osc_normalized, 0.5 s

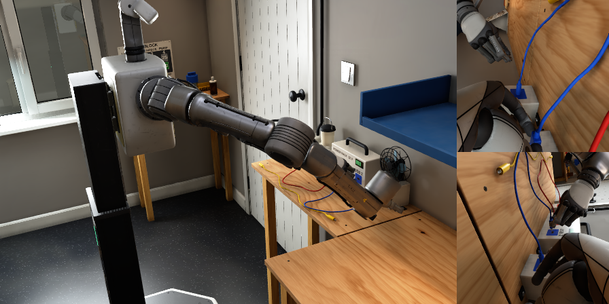R 725 -457 61, 71 0 -71, 0 100 0, 14, tips 16 29 122, 18 72 124, 7 46 80, -11 43 71. L 743 -205 47, 74 -1 -67, -3 100 -4, 3, tips 18 -38 122, 19 -66 124, 7 -49 67, -12 -47 60. Camera -212 -1528 845, 32 87 -38, 93 -37 -7

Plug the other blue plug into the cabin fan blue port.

[0.001, 0.001, 0.000, 0.000, 0.000, 0.000, 0.73, 0.000, 0.000, 0.000, 0.000, 0.000, 0.000, 0.000, 0.000, 0.000, 0.000, 0.000, 0.000, 0.041, 0.003, 0.002, 0.000, 0.000, 0.000, 1.00, 0.000, 0.000, 0.000, 0.000, 0.000, 0.000, 0.000, 0.000, 0.000, 0.000, 0.000, 0.000]
